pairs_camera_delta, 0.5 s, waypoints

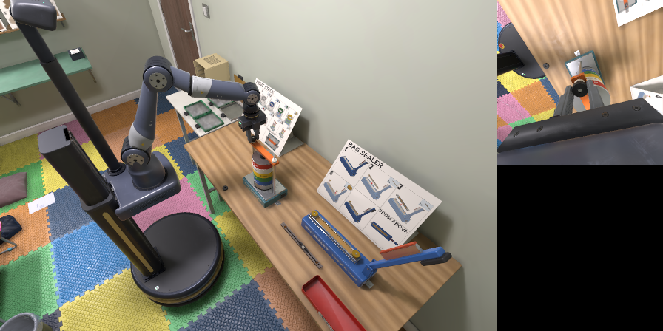R 21 -124 1173, 6 69 72, 89 -37 28, 27. Base. Camera 1051, -6 -69 -72

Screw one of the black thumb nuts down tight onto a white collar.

position x=+0 y=-2 z=+1 rotation rx=+4.0 ry=+44.2 rz=+46.3 grip=-11 | base forward=+0 left=+0 turn_left=+0.0
